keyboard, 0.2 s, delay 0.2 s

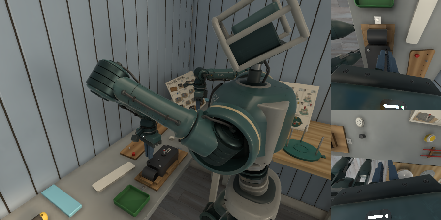R 192 466 1001, 0 100 0, 22 0 98, 15. L -67 538 673, 0 100 -1, -71 0 70, 8. Base. Camera 1494, 0 43 90, 100 -1 0

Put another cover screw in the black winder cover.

L> f6 x8
